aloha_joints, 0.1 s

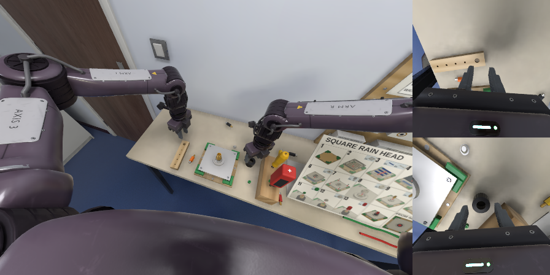R joints 105 32 -127 104 -59 5 -52, 456 -155 60, 0 0 -100, 52 -86 0, 54. L joints 100 36 -114 92 -71 8 34, 514 189 99, 0 0 -100, 93 -37 0, 30. Torso joints 785. Base. Camera 129 12 636, 58 9 -81, 16 -99 0
[1.750, 0.632, -1.997, 1.606, -1.244, 0.131, 0.590, 0.28, 1.824, 0.554, -2.215, 1.814, -1.029, 0.087, -0.899, 0.49, 0.785, 0.000, 0.000, 0.000]

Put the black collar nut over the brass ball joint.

[1.750, 0.631, -1.997, 1.605, -1.244, 0.132, 0.590, 0.28, 1.814, 0.552, -2.218, 1.809, -1.022, 0.080, -0.902, 0.49, 0.785, 0.000, 0.000, 0.000]
